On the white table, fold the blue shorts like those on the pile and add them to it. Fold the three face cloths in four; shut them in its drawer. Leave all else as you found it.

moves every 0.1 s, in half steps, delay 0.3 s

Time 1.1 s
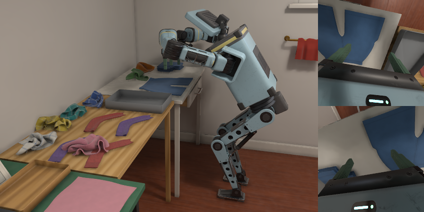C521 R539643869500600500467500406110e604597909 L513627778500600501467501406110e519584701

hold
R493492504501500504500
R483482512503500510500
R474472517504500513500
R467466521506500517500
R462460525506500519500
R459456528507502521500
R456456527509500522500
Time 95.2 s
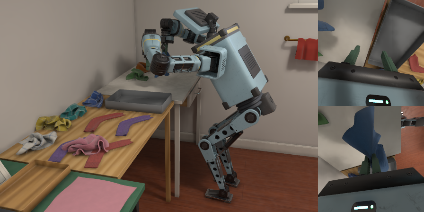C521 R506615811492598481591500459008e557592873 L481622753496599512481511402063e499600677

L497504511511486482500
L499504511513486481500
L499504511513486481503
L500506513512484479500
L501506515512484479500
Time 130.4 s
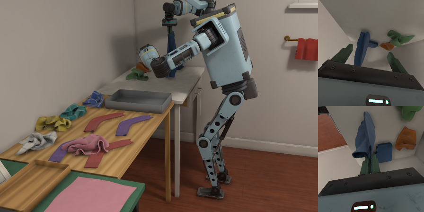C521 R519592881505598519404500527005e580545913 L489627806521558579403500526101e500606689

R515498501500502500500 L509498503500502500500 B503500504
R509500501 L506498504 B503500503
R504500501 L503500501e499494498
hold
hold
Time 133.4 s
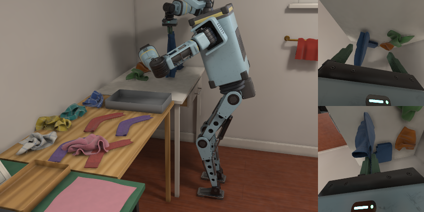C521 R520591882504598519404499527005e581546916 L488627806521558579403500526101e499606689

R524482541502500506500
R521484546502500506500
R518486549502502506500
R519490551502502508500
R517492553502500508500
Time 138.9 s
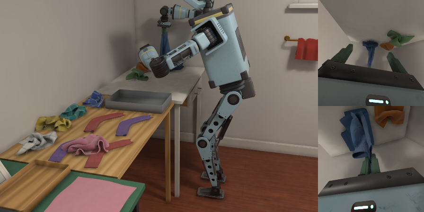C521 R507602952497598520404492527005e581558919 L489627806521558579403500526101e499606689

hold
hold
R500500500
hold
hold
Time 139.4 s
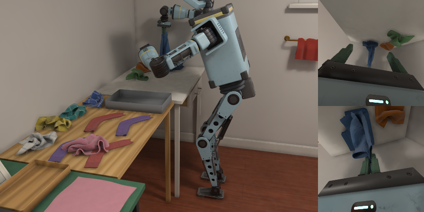C521 R507602952498598519404493527005e581558919 L489627806521558579403500526101e499606689

hold
hold
hold
hold
hold
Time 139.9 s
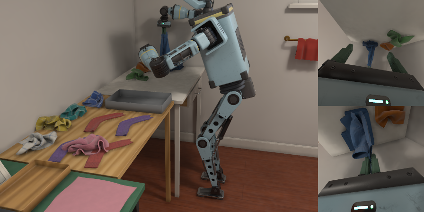C521 R507602952498598519404493527005e581558919 L489627806521558579403500526101e499606689

hold
R492504502
R485510505502500499500
R479516507
R477518507
R475520508
R475522506501500497500
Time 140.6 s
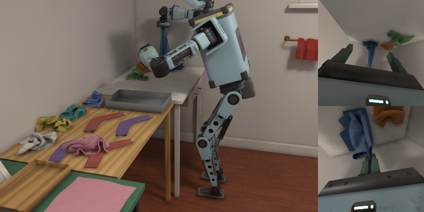C521 R504605953498598520404493527005e578558918 L489627806521558579403500526101e499606689

R475524508
R475524508
R479526507501502502500
R478526505
R481526506501500502500
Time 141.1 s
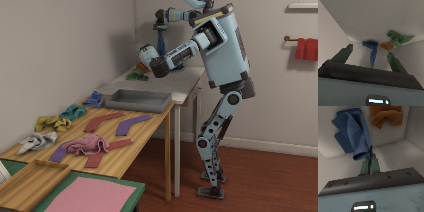C521 R497611955500598520404494527005e569560915 L489627806521558579403500526101e499606689

R482524504
R487522504501500502500
R489520504
hold
R498502501
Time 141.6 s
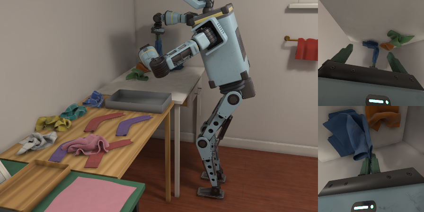C521 R492618957498598521404493527005e563564912 L489627806521558579403500526101e499606689

hold
hold
hold
hold
hold
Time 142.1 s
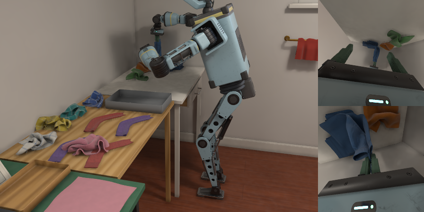C521 R491620957498598521404492527005e562565912 L489627806521558579403500526101e499606689

hold
R505500496502506506500
R512500492502510512500
R518500492501512516500e555490528
R520498489501514516500e559494525
R519500487502516518500e558500523
R519502487502516518500e561508520
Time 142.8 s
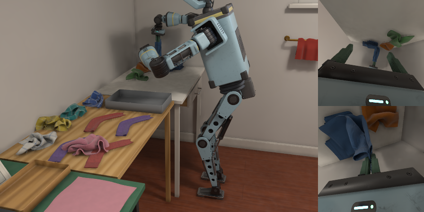C521 R494620956492597522407485533005e570564916 L489627806521558579403500526101e499606689

R523498486500516521500e565506519
R525504486500516521500
R525504486501514523500
R527508485499512523500
R527512485499512523500
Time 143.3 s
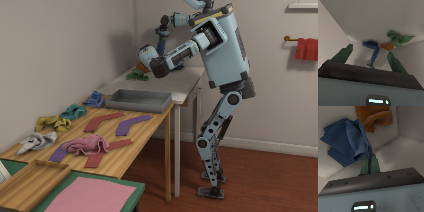C521 R500620952478594526417467546005e587565921 L489627806521558579403500526101e499606689

R527516485499512523500
R527518485499514523500
R529518484501514523500
R527518485501512523500
R525516488500510521500
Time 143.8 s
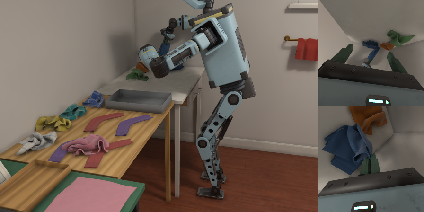C521 R507623948461587530433450555005e605569923 L489627806521558579403500526101e499606689

R525518488500508519500
R523518488500506519500
R522518491499504517500
R522516491501504516500
R520518491501504515500
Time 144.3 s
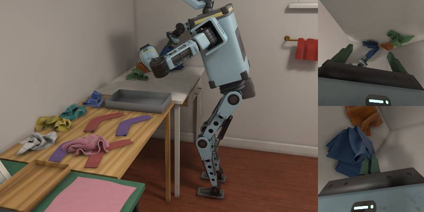C521 R514628944447578535449439560005e619571922 L489627806521558579403500526101e499606689

R518516492500504513500
R517514494500504513500
R513514496502504512500
R508508498
hold
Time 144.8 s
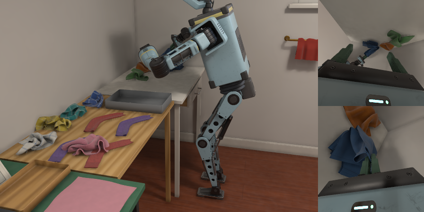C521 R519632942439570537460432561005e627572920 L489627806521558579403500526101e499606689

hold
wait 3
R506506498502498499500
R511512496504496499500
R516516497504496499500
R518516498504496499500
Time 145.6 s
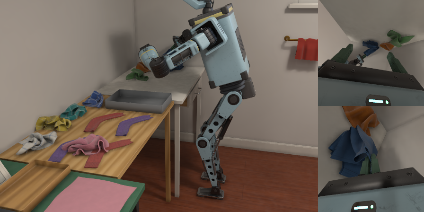C521 R521634941437568538461431561005e629572919 L489627806521558579403500526101e499606689

R518518498506494498500
R518522498506494498500
R519522500506494498500
R520522502508492498500
R520524502510492497500
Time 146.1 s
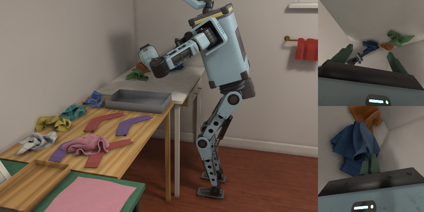C521 R526639940437568538457429556005e632572918 L489627806521558579403500526101e499606689

R518526505511490496500
R519524506511490496500
R520524508511488496500
R518524511513488496500
R516524512513490496500
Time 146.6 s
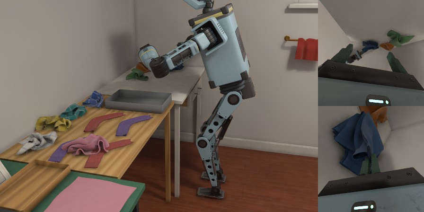C521 R531646941435566538451426545005e634572917 L489627806521558579403500526101e499606689

R513520508511490496500
R511516507511488496500
R508514506511490496500
R508512506511492496500
R506510506510492497500
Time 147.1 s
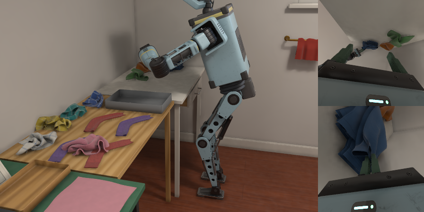C521 R535651944433564538444423531005e635573917 L489627806521558579403500526101e499606689

R504508505507492496500
R501504502
R500502500
R502502499502500499500
R500500500
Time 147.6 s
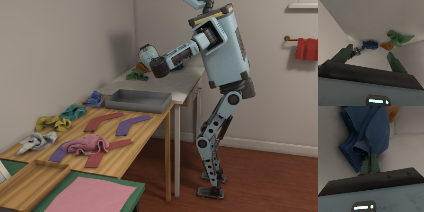C521 R536654945433564538439423521005e635573917 L489627806521558579403500526101e499606689

hold
R500500500
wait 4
R500500500500500500520
R502498499502498499500
R504496499504496499524
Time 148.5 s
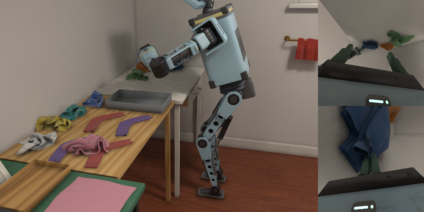C521 R536654945433563539439423521005e635573917 L489627806521558579403500526101e499606689

R506494498504496499500
R511494496503496497500
R517496494503496495500
R523496493503498495500
R524494490503498495500
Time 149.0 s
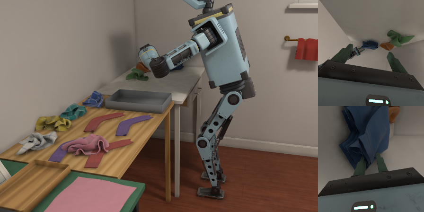C521 R538653944433563538438424517029e637573916 L489627806521558579403500526101e499606689

R522494491503496495504
R518494492503496495500
R514490491502496493500
R511488490501496491500
R509486489503494491504
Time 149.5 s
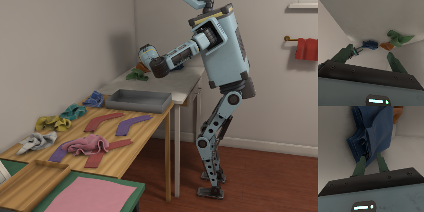C521 R544651942435566538433426513033e642570914 L489627806521558579403500526101e499606689

R507484489503494491500
R506482487501496491500
R504482486502496493500
R499482485504494492503
R498484488502496493500
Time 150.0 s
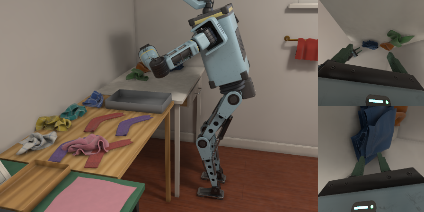C521 R546647939439570537427432508037e644566913 L489627806521558579403500526101e499606689

R499486490500496494500
R501492496
hold
hold
R495492497503494497503
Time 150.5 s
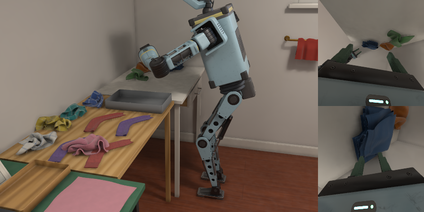C521 R546643936442573535423436504040e644563912 L489627806521558579403500526101e499606689

R492486494506488492505
R489484491506486487500
R487484492506484487503
R487482492506480487500
R486482490506480485503
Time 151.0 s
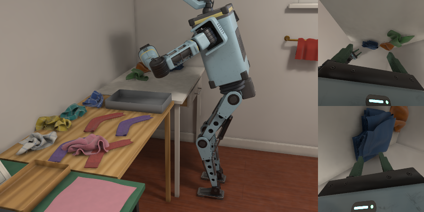C521 R545641935443575534420441496045e643561913 L489627806521558579403500526101e499606689

R484482488508480485500
R482482489508478485504
R480482490508476485500
R480482490508476485504
R480484490509476482500
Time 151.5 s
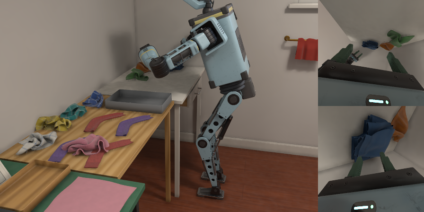C521 R541636932448580528415453477055e639559914 L489627806521558579403500526101e499606689

R478486490509476482504
R475488489508474485500
R475488489508474485503
R475490489508474485500
R475490489506474485503
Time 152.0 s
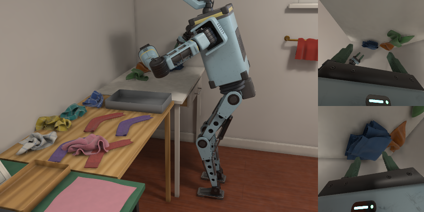C521 R535632930455586523417469453063e633562917 L489627806521558579403500526101e499606689

R474490490506474485500
R474490490506474487503
R474492490506474487500
R474492490506474487503
R474494490506476487500
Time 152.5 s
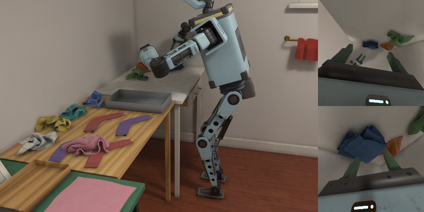C521 R527629927462590518428483432072e625567920 L489627806521558579403500526101e499606689

R474494492506478487503
R477496493505480488500
R477498495505482490500
R479498494506482492500
R481498494504484492500
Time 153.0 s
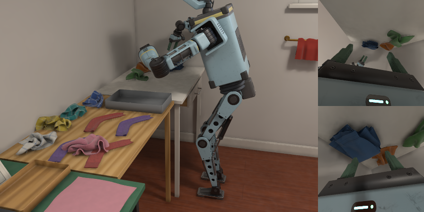C521 R521627924469594515444495417078e614574922 L489627806521558579403500526101e499606689

hold
R497500499
R500500500500500500500
hold
R501500497500500500505
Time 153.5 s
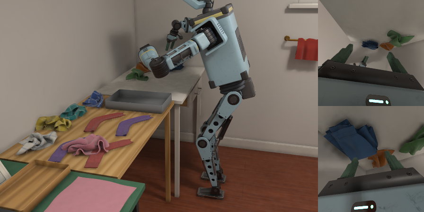C521 R517627923473595515453500412078e609577923 L489627806521558579403500526101e499606689

R508508493503506503500
R518516486504514505509
R525520479504518507500
R526522477506522506505
R527526479506524506500
R527530479507524508506
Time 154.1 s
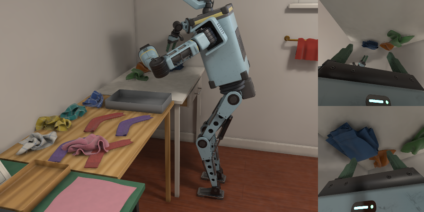C521 R520630920471594520446501416087e612575922 L489627806521558579403500526101e499606689

R529532480507524508500
R530532482507526508500
R529534484507528508500
R525534488509526508500
R524534490508526506500
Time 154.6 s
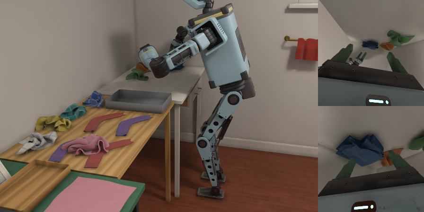C521 R528638914470589533427501431098e616575922 L489627806521558579403500526101e499606689

R524534490508526506500
R522534491508524506500
R519532494508522504500e481516500
R518528496507520502500
R512522498505516503500
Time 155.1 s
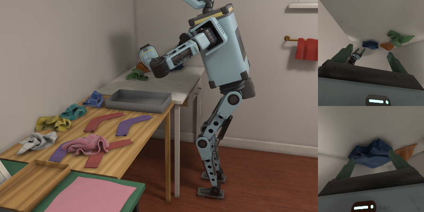C521 R535647911474584547413500451098e614580922 L489627806521558579403500526101e499606689

R510518497503510501500
hold
hold
hold
R506498504503492501500
